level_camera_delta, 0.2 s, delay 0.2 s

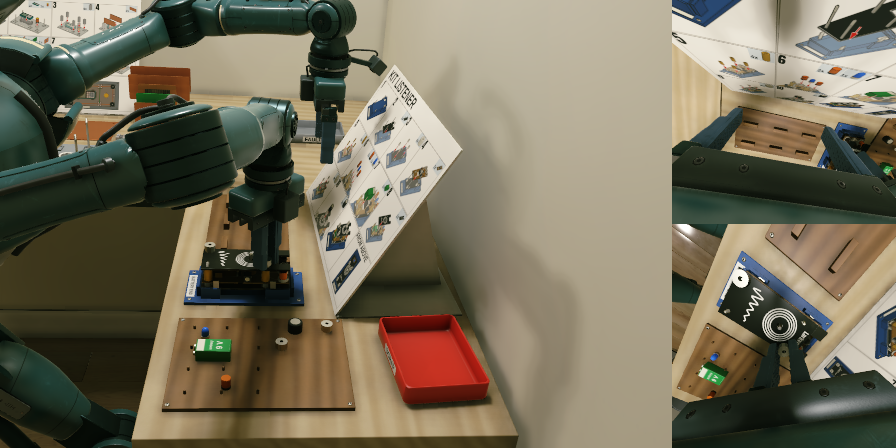R -66 521 886, 0 100 1, 59 0 80, 14. L 9 429 1128, 0 100 0, 9 0 -100, 110. Base. Camera 584, 3 46 89, 100 -7 0

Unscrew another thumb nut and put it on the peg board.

R499500500500387500495 L500500500 B500500500
